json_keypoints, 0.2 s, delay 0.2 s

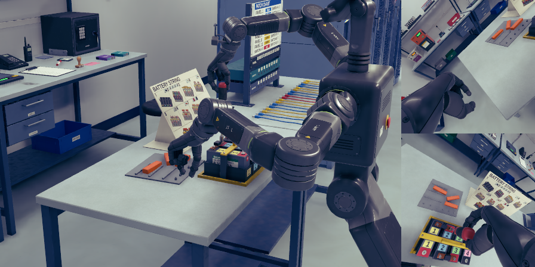R 496 -157 312, -30 7 -95, 93 -21 -31, 18, tips 5 31 122, 24 62 124, 7 66 124, -10 40 60, -21 39 55. L 365 372 201, 0 0 -100, -99 17 0, 6, tips 16 -32 124, 16 -62 126, 6 -43 74, -10 -40 66, -22 -39 59. Base. Camera -306 1658 792, 42 -85 -31, -90 -44 0
{"right": {"points": [531.8, -165.5, 426.3, 478.4, -152.6, 317.9, 514.1, -160.7, 306.2], "thumb": [4.9, 30.8, 121.5], "index": [23.8, 62.3, 123.9], "middle": [6.8, 66.2, 124.3], "ring": [-9.7, 40.2, 59.9], "little": [-21.1, 39.5, 54.6]}, "left": {"points": [365.7, 372.6, 321.3, 352.7, 374.3, 201.3, 378.3, 370.0, 201.3], "thumb": [15.5, -31.9, 124.0], "index": [15.9, -62.5, 125.7], "middle": [6.2, -43.3, 73.9], "ring": [-9.8, -40.4, 65.6], "little": [-21.6, -39.3, 59.5]}, "base": [0.0, 0.0, 0.000]}

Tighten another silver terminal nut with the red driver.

{"right": {"points": [531.2, -170.1, 423.7, 486.5, -153.3, 312.9, 507.3, -160.8, 305.9], "thumb": [27.9, 57.8, 110.5], "index": [21.3, 51.9, 120.1], "middle": [5.4, 50.2, 117.4], "ring": [-9.7, 41.2, 56.9], "little": [-21.1, 40.5, 52.6]}, "left": {"points": [366.4, 372.0, 320.9, 353.2, 373.8, 200.9, 379.0, 369.4, 200.9], "thumb": [15.4, -31.7, 124.0], "index": [15.8, -62.4, 125.7], "middle": [6.1, -43.3, 74.0], "little": [-21.1, -39.4, 58.8]}, "base": [0.1, 0.1, 0.000]}
